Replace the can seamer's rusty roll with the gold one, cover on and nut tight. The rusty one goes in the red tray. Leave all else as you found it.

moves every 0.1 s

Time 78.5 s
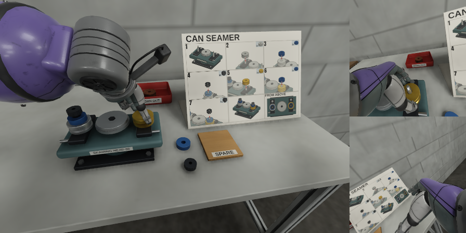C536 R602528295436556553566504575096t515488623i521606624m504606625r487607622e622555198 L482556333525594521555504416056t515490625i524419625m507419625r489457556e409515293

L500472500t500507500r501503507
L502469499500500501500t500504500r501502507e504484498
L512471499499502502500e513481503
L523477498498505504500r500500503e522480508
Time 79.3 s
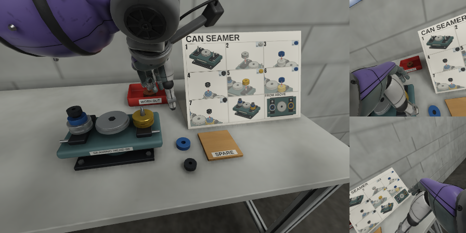C536 R602528295436556553566504575096t515488623i521606624m504606625r487607622e622555198 L499545331517598513543505410071t515497625i524410625m507410625r490460566e426504299

L530537497495511507500e530507513
L524541498495511507500
L515540499496510507500
L509534500496510507500
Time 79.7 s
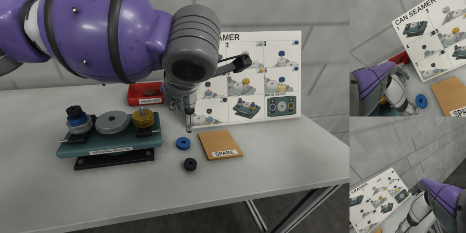C536 R602528295436556553566504575096t515488623i521606624m504606625r487607622e622555198 L509561330507600504528502404071t515497625i524410625m507410625r490460566e437508304

L505528500497509506500
L502522500498507505500
L501514500
L500508500499501500500
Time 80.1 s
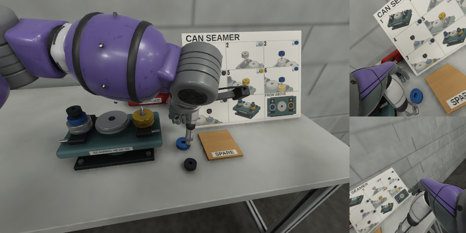C536 R602528295436556553566504575096t515488623i521606624m504606625r487607622e622555198 L510570329500600501519501402071t515497625i524410625m507410625r490460566e440513306

hold
L499501500500500500500
L500500500
hold
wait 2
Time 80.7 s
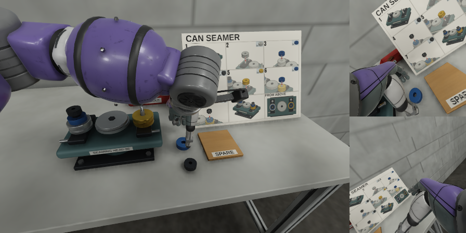C536 R602528295436556553566504575096t515488623i521606624m504606625r487607622e622555198 L510571329500600500518500402071t515497625i524410625m507410625r490460566e439513306

L499509500t500495500i500506500m500506500e501500500
L499518500t500490500i500511500m500511500
L499522500t500489500i500512500m500512500
L500519500t500489500i500512500m500512500
